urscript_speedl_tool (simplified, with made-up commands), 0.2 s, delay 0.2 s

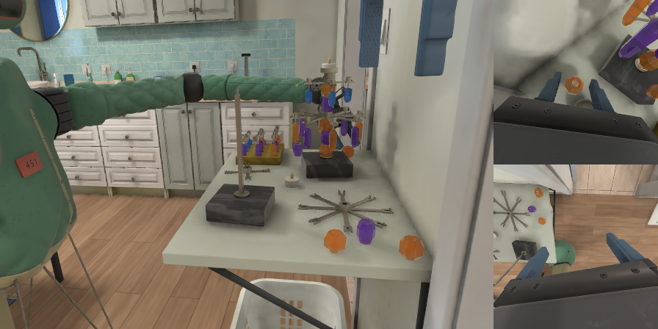R 145 19 367, 0 100 0, 9 0 -100, 110. L 299 302 1062, 31 69 -65, -90 0 -43, 54. Base. Camera 345, -1 32 95, 100 4 0

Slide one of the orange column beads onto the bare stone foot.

right: speedl(in_tool([-0.002, 0.000, -0.001, 0.00, 0.00, 0.00]), a=5)
right: rq_move(0)
left: speedl(in_tool([-0.013, 0.003, 0.013, 0.05, -0.01, 0.00]), a=5)
left: rq_move(130)
set_base([0.000, 0.000, 0.00])
